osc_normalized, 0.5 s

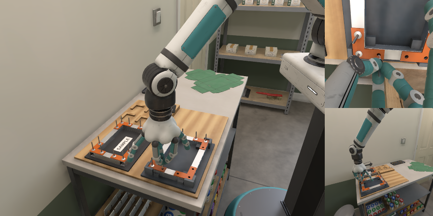R 606 242 80, 0 0 -100, -31 95 0, 0, tips 0 -7 146, 90 -30 145, 6 6 147, -6 6 147, -90 -29 145. Base. Camera 576 779 560, 4 -87 -50, -100 -3 -3

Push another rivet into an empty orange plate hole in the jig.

[0.001, -0.004, -0.075, 0.000, 0.000, 0.000, 1.00, 0.000, 0.000, 0.000, 0.000, 0.000, 0.000, 0.000, 0.000, 0.000, 0.000, 0.000, 0.000, 0.000, 0.000, 0.000, 0.000, 0.000, 0.000]
